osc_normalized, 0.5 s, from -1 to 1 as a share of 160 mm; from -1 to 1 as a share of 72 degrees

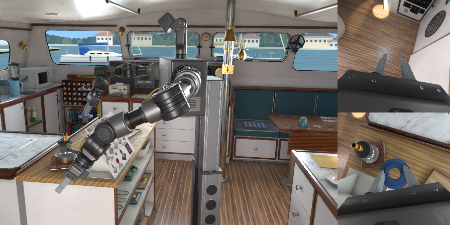R 572 -366 257, 46 11 -88, 25 -97 0, 51. L 592 499 192, 63 -11 -77, -17 -99 0, 37. Camera 404 1560 707, -18 -96 -23, -98 18 1

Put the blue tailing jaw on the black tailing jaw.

[0.377, 0.657, 0.080, 0.001, -0.001, 0.168, 0.31, 0.000, 0.000, 0.000, 0.000, 0.000, 0.000, 0.33]
